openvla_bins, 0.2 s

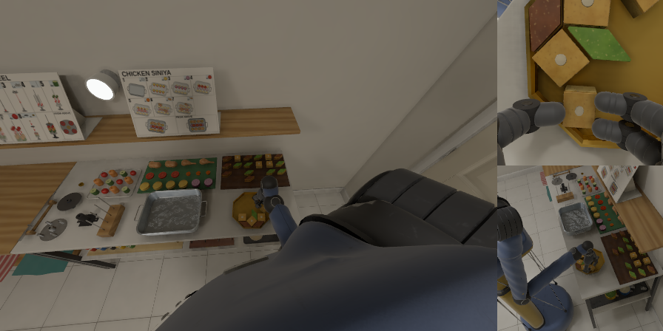R 93 248 970, 0 62 78, -71 -55 44, 28, tips 0 -26 158, 15 24 159, -15 24 159. Base. Head -29 52. Camera 950, 0 -62 -78

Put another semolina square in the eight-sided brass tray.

129 129 130 128 128 128 21 128 128 128 128 128 128 128 128 128 128 128 128 128 128
